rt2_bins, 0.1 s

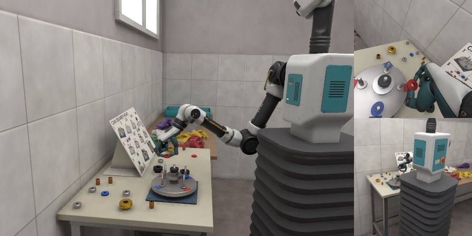R 492 -239 973, -2 15 -99, 99 12 0, 15, tips 17 26 106, 17 67 108, 6 45 65, -10 41 58, -22 41 52. Base. Camera 635 872 1379, -16 -97 -20, -99 16 2

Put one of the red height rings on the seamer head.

0 130 131 125 129 127 134 254 128 128 128 128 128 128 128 128 128 128 128 128 128 128 128 128 128 128
